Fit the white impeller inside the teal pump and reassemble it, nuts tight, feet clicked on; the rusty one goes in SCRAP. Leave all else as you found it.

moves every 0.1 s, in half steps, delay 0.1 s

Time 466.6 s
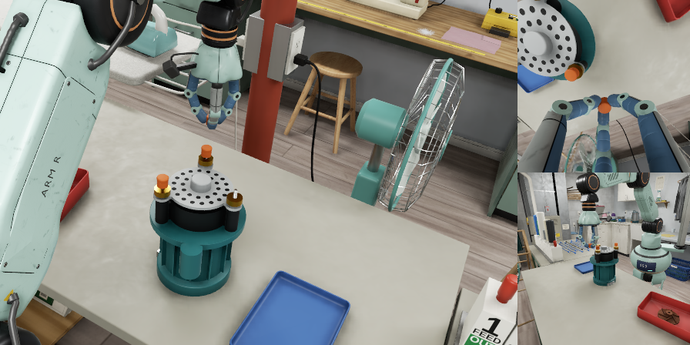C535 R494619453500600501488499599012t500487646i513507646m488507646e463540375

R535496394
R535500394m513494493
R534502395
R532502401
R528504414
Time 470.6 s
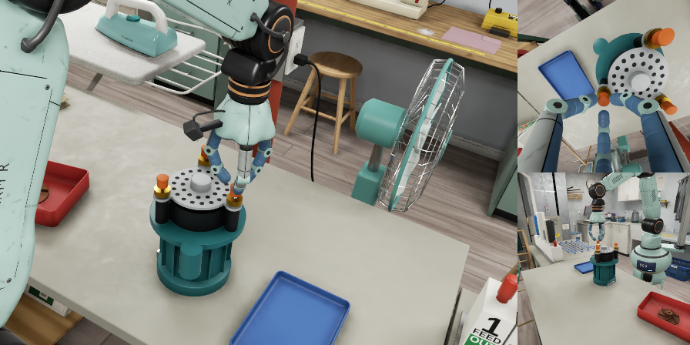C535 R506622413500600500488500599022t500481646i517509646m483510646e459524349

R500498500
hold
hold
Rt500504500i496498500m503498500
hold
Ri496498500m503498500
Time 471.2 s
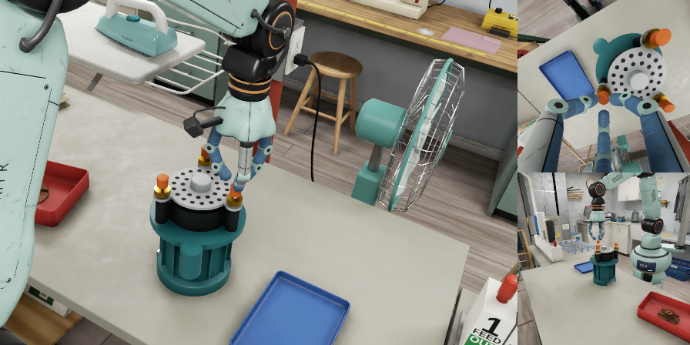C535 R506621413500600500488500599018t500483646i515509646m485509646e459523349

Rt500504500i496498500m504498500
Ri496498500m504498500
Rt500504500i496498500m504498500
Rt500504500i496497500m504498500
Ri496497500m504498500
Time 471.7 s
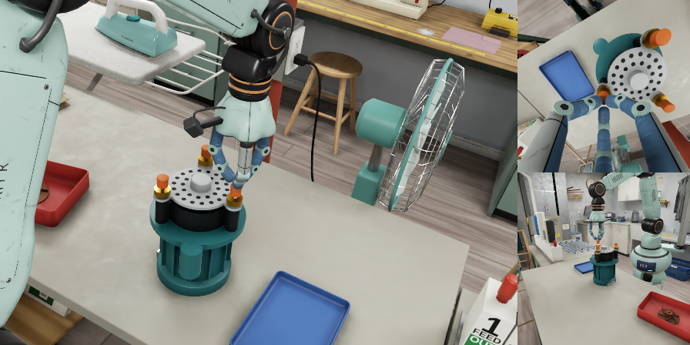C535 R506621414500600500488500599006t500489646i509506647m490506646e459523349

Rt500504501i496497500m504497500
Rt500504501i496498500m504497500
R500502500t500505500m504497500
R500506500t500504498i493496497m506497497
R500510500t500505497i492495496m507496496
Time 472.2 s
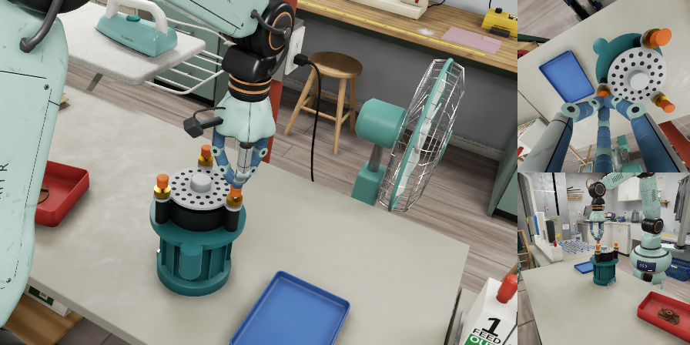C535 R506621413500600500488500599000t500493648i507504648m493504648e459523349

R500510500t500505497
R502514501
R502518501
R502522501t500508496i490495495m509495495
R503524499
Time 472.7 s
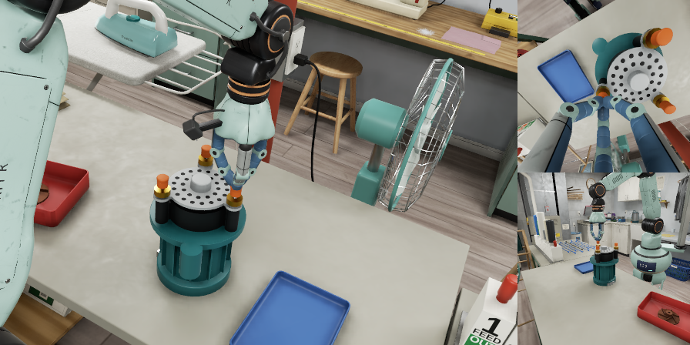C535 R506622414500600501488499599000t500492648i506502647m494503647e459524349

R503528499
R501502503500500500500
R502502501
Rt500509496i490495494m510495495
Ri489494494m511494494
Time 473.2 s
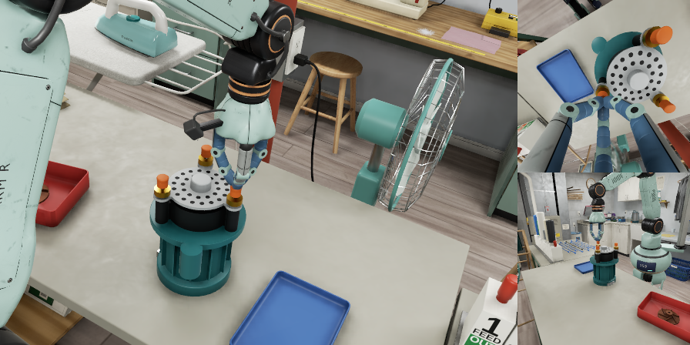C535 R506622414500600501488499599000t500493647i506503647m494503647e459524349

Rt500510495i488493493m512493493
Rt500511495i487492492m513493492
Rt500511494i486492491m514492491
R501498498498498499500t500506496i491495494m509495494
R501490498498494499500t500487500i509505499m492505499
R497474497498488499500t500474500i526515500m474515500
R489460494500482500500t500471500i531518500m470518500
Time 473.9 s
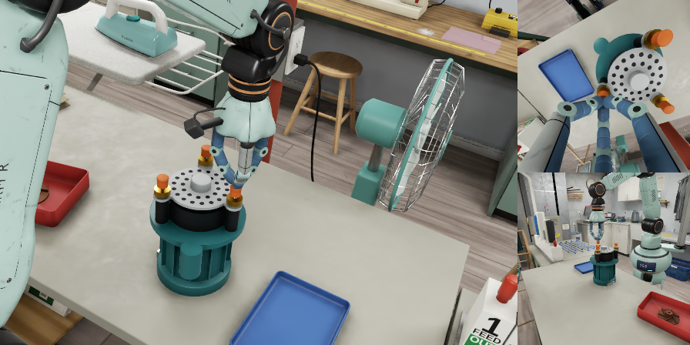C535 R506620414500600500484500599006t500487647i509505646m491505646e459524349

R471458486500476500500t500476499
R450466474500470500500i512507499
R435470467500468500500t500494500
R430474465500468500500m498501500
R433476466499470502500
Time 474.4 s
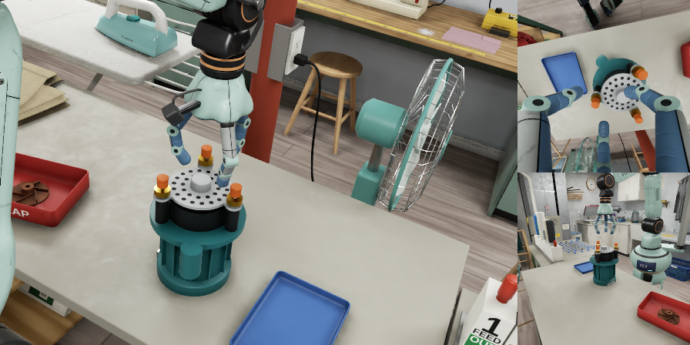C535 R497611409500600500463500593069t500457646i537521647m464521647e451519340

R443480469497474501500
R457484479497480501500
R473490486500488500500
R486496493500494500500
hold
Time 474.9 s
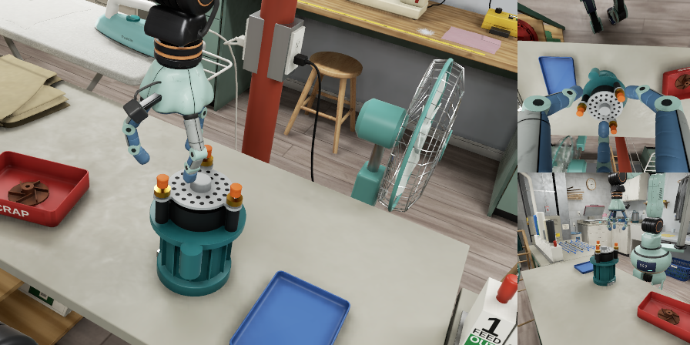C535 R483606402501600500444500583070t500457647i537521647m463522647e444517328

hold
hold
hold
hold
hold
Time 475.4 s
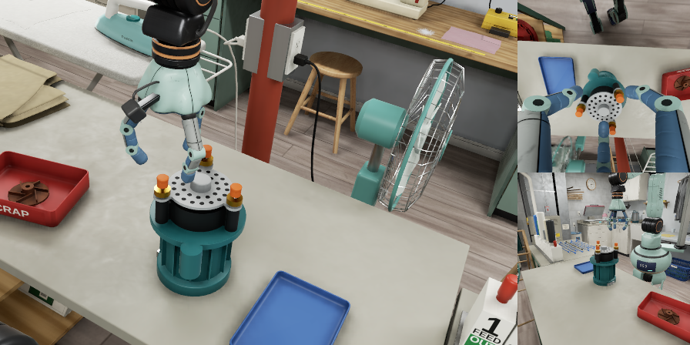C535 R482606402500600500443500582070t500457647i537521647m463522647e444517328

hold
hold
hold
hold
